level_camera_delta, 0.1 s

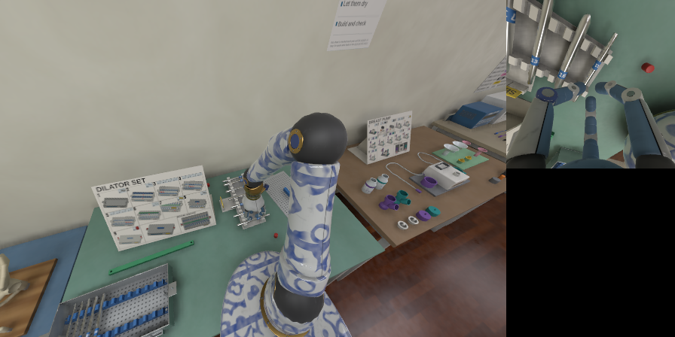R -1 687 404, -1 100 0, 35 0 -94, 18, tips 0 -17 146, 14 8 146, -14 9 147. Base. Camera 768, 0 70 72, 100 0 0

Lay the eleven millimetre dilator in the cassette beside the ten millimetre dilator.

R501507501501500500501t500500500i500500500m500501499
